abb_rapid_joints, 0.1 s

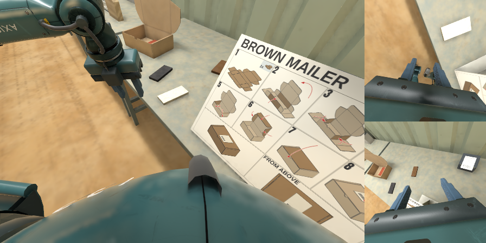R joints 137 56 -89 117 -93 93 -110, 441 -234 1236, 76 -5 -65, -15 -99 -9, 76. L joints 107 54 -94 121 -86 86 -105, 416 189 982, 20 -5 -98, 12 -99 7, 44. Torso joints 334. Base. Head 6 51. Camera 105 8 1256, 62 7 -78, 11 -99 0
T_ROB_R: MoveAbsJ [137.3,56.3,-88.9,117.3,-92.6,92.6,-109.5], vmax, fine, tool0;
T_ROB_R: g_MoveTo 76.5;
T_ROB_L: MoveAbsJ [107.0,53.7,-94.4,121.0,-86.0,86.0,-105.1], vmax, fine, tool0;
T_ROB_L: g_MoveTo 43.9;
Set_torso [334.5];
Set_base [0.0,0.0,0.0];
Set_head [6.1,51.1];

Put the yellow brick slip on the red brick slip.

T_ROB_R: MoveAbsJ [139.3,66.9,-89.6,121.5,-94.8,93.1,-108.5], vmax, fine, tool0;
T_ROB_L: MoveAbsJ [106.9,53.6,-94.5,121.0,-86.2,86.0,-105.0], vmax, fine, tool0;
Set_torso [335.4];
Set_base [0.1,0.0,0.0];
Set_head [6.1,51.0];
